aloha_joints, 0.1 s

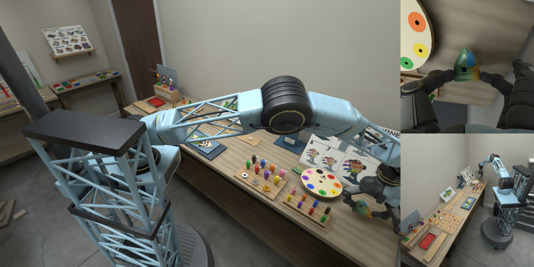R joints 88 65 17 58 -18 59 39, 221 -867 57, 0 1 -100, -33 -94 -1, 51, tips 0 -38 161, 30 105 171, 0 36 164, -30 104 171. Torso joints 585. Base. Camera -378 -411 773, 76 27 -59, 30 -95 -4
[1.529, 1.140, 0.303, 1.012, -0.314, 1.033, 0.676, 0.34, 0.000, -0.038, 0.161, 0.030, 0.105, 0.171, 0.000, 0.036, 0.164, -0.030, 0.104, 0.171, 0.585, 0.000, 0.000, 0.000]

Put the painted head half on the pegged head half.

[1.549, 1.050, 0.348, 1.161, -0.350, 0.990, 0.596, 0.24, 0.000, -0.023, 0.155, 0.030, 0.103, 0.172, 0.000, 0.012, 0.154, -0.030, 0.102, 0.173, 0.585, 0.000, 0.000, 0.000]
